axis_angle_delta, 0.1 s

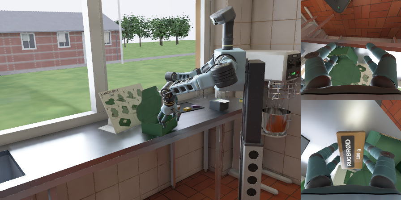R 408 -195 1047, -5 -2 -100, 3 100 -2, 53, tips 19 -33 131, 19 35 131, -19 36 131, -19 -33 131. L 369 271 1092, 8 -47 -88, 73 63 -26, 70, tips 19 43 131, 19 -43 131, -19 -43 131, -19 43 131. Base. Camera 162 1661 1553, 21 -95 -24, -98 -21 -4

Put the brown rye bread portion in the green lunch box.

right position: 2.8 8.0 0.4; rotation: -0.01 -0.02 -1.00 9.0; gripper: 3.8; thumb: 0.0 1.1 -0.2; index: 0.0 -1.8 -0.3; middle: 0.0 -1.8 -0.3; ring: 0.0 1.7 -0.4
left position: 0.0 0.0 0.0; gripper: 7.0; thumb: 0.0 0.0 0.0; index: 0.0 0.0 0.0; middle: 0.0 0.0 0.0; ring: 0.0 0.0 0.0
base: 0.0 0.0 0.0
